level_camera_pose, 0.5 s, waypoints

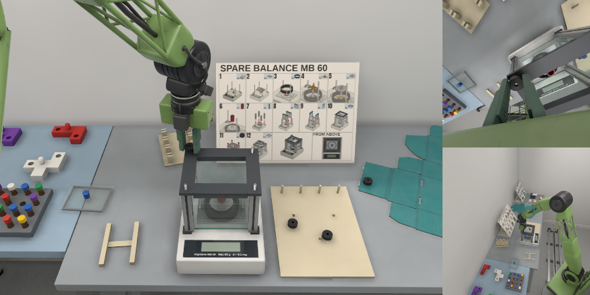R -83 611 730, 0 100 0, 96 0 -29, 25. Base. Camera 814, -1 64 77, 100 1 0
R479653433500600500596500471025 B500500500

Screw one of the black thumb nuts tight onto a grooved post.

R479653432500600500599500514040
